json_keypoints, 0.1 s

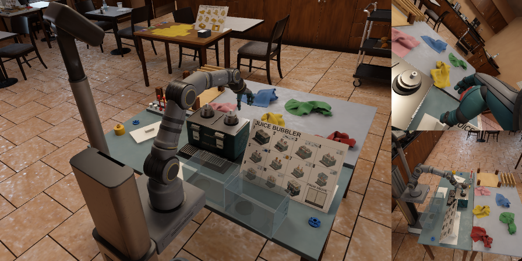R 616 -16 322, -1 0 -100, 98 -20 0, 55, tips 13 6 105, 18 73 106, 4 73 106. Base. Camera -460 -610 1005, 64 54 -55, 61 -79 -7
{"arm": {"points": [616.3, -15.5, 441.6, 579.0, -8.4, 321.8, 652.3, -23.7, 321.4], "thumb": [12.9, 5.6, 104.8], "index": [17.9, 73.2, 105.8], "middle": [3.8, 73.2, 105.6]}, "base": [0.0, 0.0, 0.000]}

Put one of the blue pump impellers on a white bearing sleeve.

{"arm": {"points": [588.3, -76.0, 429.5, 550.2, -69.0, 309.8, 624.1, -83.1, 309.1], "thumb": [12.9, 5.5, 104.8], "index": [17.8, 73.4, 105.8], "middle": [3.8, 73.4, 105.6]}, "base": [0.0, -0.2, 0.000]}
